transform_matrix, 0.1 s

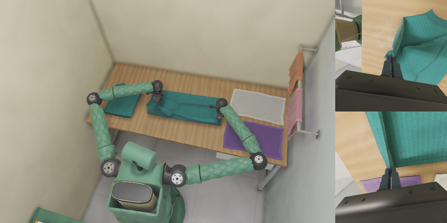R 608 -508 893, -18 2 -98, 98 -13 -18, 5. L 660 -6 990, -22 3 -98, 97 -13 -22, 4. Base. Camera -448 -414 2698, 52 16 -84, 15 -98 -10
right matrix: 0.134 0.975 -0.176 0.608 0.991 -0.132 0.024 -0.508 0.001 -0.178 -0.984 0.893; gripper: 0.005
left matrix: 0.133 0.967 -0.219 0.660 0.991 -0.129 0.031 -0.006 0.002 -0.221 -0.975 0.990; gripper: 0.004
base: 0.000 0.000 0.000

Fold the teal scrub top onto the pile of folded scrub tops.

right matrix: 0.133 0.971 -0.198 0.622 0.991 -0.131 0.025 -0.510 -0.002 -0.200 -0.980 0.892; gripper: 0.006
left matrix: 0.132 0.960 -0.248 0.696 0.991 -0.128 0.032 -0.011 -0.001 -0.250 -0.968 0.988; gripper: 0.006
